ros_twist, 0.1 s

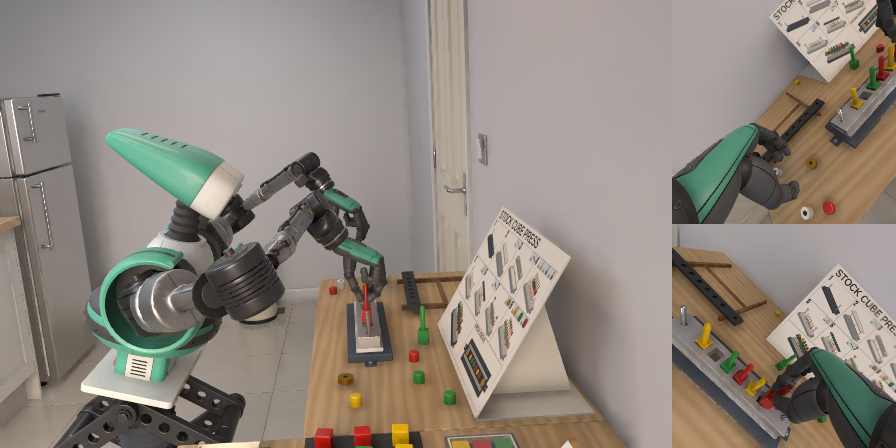R 483 -57 114, 0 0 -100, 98 18 0, 2, tips 15 36 124, 24 52 126, 7 54 125, -10 42 60, -22 40 54. L 448 292 151, -1 0 -100, -97 25 1, 37, tips 15 -21 125, 24 -73 126, 6 -72 125, -10 -40 66, -21 -39 60. Base. Camera 468 -1352 544, -3 98 -21, 100 1 -7

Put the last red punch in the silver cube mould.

right_twist: {linear: {x: 0.002, y: 0.008, z: -0.011}, angular: {x: 0.09, y: -0.09, z: -0.01}}
right_gripper: {position: 0.000}
right_thumb: {thumb_x: 0.000, thumb_y: 0.000, thumb_z: 0.000}
right_index: {index_x: 0.000, index_y: 0.000, index_z: 0.000}
right_middle: {middle_x: 0.000, middle_y: 0.000, middle_z: 0.000}
right_ring: {ring_x: 0.000, ring_y: 0.000, ring_z: 0.000}
right_little: {little_x: 0.000, little_y: 0.000, little_z: 0.000}
left_twist: {linear: {x: 0.000, y: 0.000, z: 0.000}, angular: {x: 0.00, y: 0.00, z: 0.00}}
left_gripper: {position: 0.037}
left_thumb: {thumb_x: 0.000, thumb_y: 0.000, thumb_z: 0.000}
left_index: {index_x: 0.000, index_y: 0.000, index_z: 0.000}
left_middle: {middle_x: 0.000, middle_y: 0.000, middle_z: 0.000}
left_ring: {ring_x: 0.000, ring_y: 0.000, ring_z: 0.000}
left_little: {little_x: 0.000, little_y: 0.000, little_z: 0.000}
cmd_vel: {linear: {x: 0.000, y: 0.000}, angular: {z: 0.00}}
